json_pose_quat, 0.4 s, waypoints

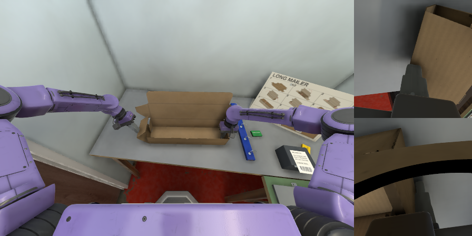R 478 -295 19, -13 0 -99, -3 -100 1, 10. L 489 237 90, -14 -43 -89, 4 -90 43, 0. Base. Head 0 53. Camera 122 2 685, 61 0 -80, 0 -100 0
{"right": {"position": [0.478, -0.295, 0.019], "rotation": [0.002, 0.998, -0.015, -0.065], "gripper": 0.010}, "left": {"position": [0.489, 0.237, 0.090], "rotation": [0.222, 0.972, 0.006, -0.071], "gripper": 0.000}, "base": [0.000, 0.000, 0.000], "head": [-0.001, 0.921]}

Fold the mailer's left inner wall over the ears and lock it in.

{"right": {"position": [0.477, -0.295, 0.014], "rotation": [-0.001, 0.997, -0.016, -0.070], "gripper": 0.008}, "left": {"position": [0.489, 0.183, 0.107], "rotation": [0.066, 0.995, -0.007, -0.073]}, "base": [0.000, 0.000, 0.001]}
